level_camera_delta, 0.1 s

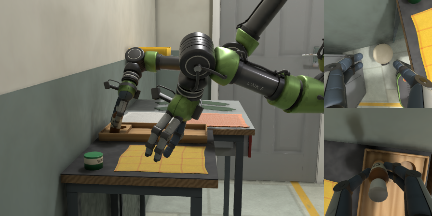R -164 293 1291, -34 94 -3, -10 0 99, 27, tips 0 -22 145, 12 21 146, -12 23 146. L -3 255 815, -44 89 -9, 35 27 90, 68, tips 0 43 145, 12 -42 146, -12 -42 146. Base. Camera 1154, 0 19 98, 100 1 0

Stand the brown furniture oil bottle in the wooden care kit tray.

R501503500500500500485t500507498i500494498m500492498 L500500500500500500501t500500500i500500500m500500500 B500500500
